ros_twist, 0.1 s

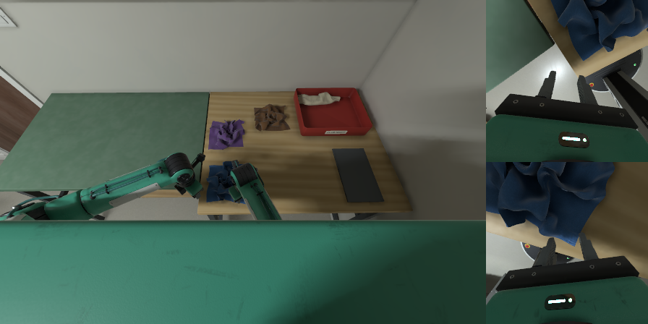R 397 -4 36, 0 0 -100, 53 -85 0, 46. L 401 200 86, 0 1 -100, -67 -74 -1, 42. Base. Head 0 60. Camera 121 2 816, 50 0 -87, 0 -100 0

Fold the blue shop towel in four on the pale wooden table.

right_twist: {linear: {x: -0.007, y: 0.004, z: -0.013}, angular: {x: 0.00, y: 0.00, z: -0.64}}
right_gripper: {position: 0.043}
left_twist: {linear: {x: 0.000, y: 0.000, z: 0.000}, angular: {x: 0.00, y: 0.00, z: 0.00}}
left_gripper: {position: 0.042}
cmd_vel: {linear: {x: 0.000, y: 0.000}, angular: {z: 0.00}}
head: {pan: 0.00, tilt: 0.00}
